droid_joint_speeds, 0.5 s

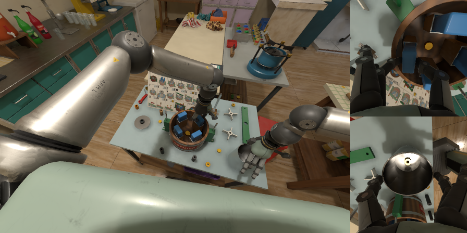R joints 107 70 -128 133 -70 -10 -15, 346 -331 145, -2 1 -100, -96 28 2, 113, tips 0 -66 145, 23 103 129, 0 64 147, -23 100 131. L joints 99 -7 -119 76 -61 14 123, 527 -84 146, 3 -2 -100, -61 79 -4, 23, tips 0 22 145, 23 -85 143, 0 -19 146, -23 -78 145. Torso joints 760. Base. Camera 125 7 735, 55 8 -83, 14 -99 0

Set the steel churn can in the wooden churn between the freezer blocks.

[0.00, 0.00, 0.00, 0.00, 0.00, 0.00, 0.00, 0.29, 0.000, 0.031, 0.006, 0.000, -0.011, 0.011, 0.000, -0.061, 0.002, 0.000, -0.009, 0.008, 0.01, 0.00, 0.01, 0.01, -0.01, 0.00, 0.00, 0.73, 0.000, 0.016, 0.001, 0.000, -0.004, -0.004, 0.000, -0.019, 0.001, 0.000, -0.013, -0.006, 0.000, 0.000, 0.000, 0.000]
